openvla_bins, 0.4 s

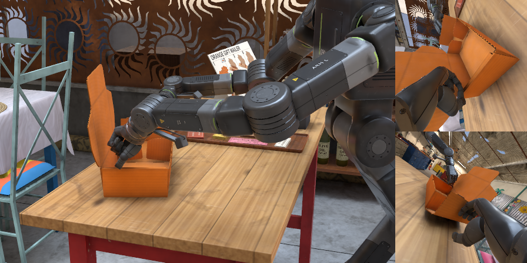R -146 1 1742, -23 94 -25, -34 -32 -88, 45, tips 15 16 124, 21 76 125, 4 77 126, -12 78 122, -28 79 109. L -206 92 1390, -55 81 22, 5 29 -95, 0, tips 16 -41 106, 20 -50 107, 6 -45 63, -10 -43 56, -22 -42 51. Base. Camera 574, 0 -96 -29

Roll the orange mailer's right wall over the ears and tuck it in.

122 121 97 125 100 120 123 128 128 128 128 130 128 128 128 128 128 128 128 128 128 128 128 128 128 128 128 128 0 128 128 128 128 128 128 128 128 128 128 128 128 128 128 128 128 128 128
